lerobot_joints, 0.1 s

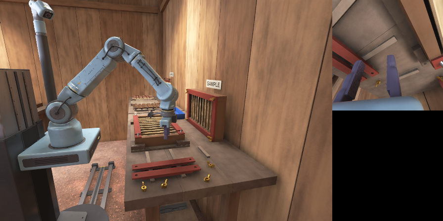R joints 1 40 -23 99 7 53 -26, 564 -156 105, 0 0 -100, 39 92 0, 42. Torso joints 497. Base. Camera 403 -864 391, 21 95 -23, 98 -21 0
{"j1.pos": 1.4, "j2.pos": 39.7, "j3.pos": -23.3, "j4.pos": 99.1, "j5.pos": 7.0, "j6.pos": 53.1, "j7.pos": -25.7, "grip.pos": 58, "t1.pos": 497.5, "forward.pos": 0.0, "left.pos": 0.0, "turn_left.pos": 0.0}

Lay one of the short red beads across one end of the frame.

{"j1.pos": 5.8, "j2.pos": 40.7, "j3.pos": -21.0, "j4.pos": 100.2, "j5.pos": 6.8, "j6.pos": 49.9, "j7.pos": -32.6, "grip.pos": 58, "t1.pos": 497.5, "forward.pos": 0.0, "left.pos": 0.0, "turn_left.pos": 0.0}
